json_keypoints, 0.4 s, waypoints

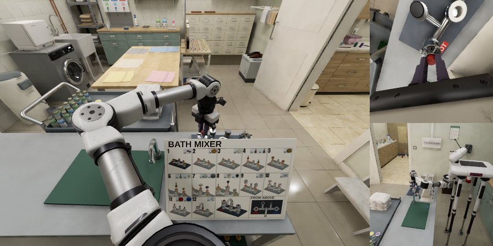R 722 -85 999, -1 1 -100, -73 -68 0, 18. Base. Camera 254 0 1462, 75 0 -66, 0 -100 0
{"arm": {"points": [722.5, -85.6, 1118.8, 735.4, -72.1, 998.7, 707.8, -97.9, 998.8]}, "base": [0.0, 0.0, 0.000]}

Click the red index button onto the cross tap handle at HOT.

{"arm": {"points": [721.8, -84.3, 1109.9, 732.9, -74.7, 989.9, 710.4, -95.5, 990.0]}}
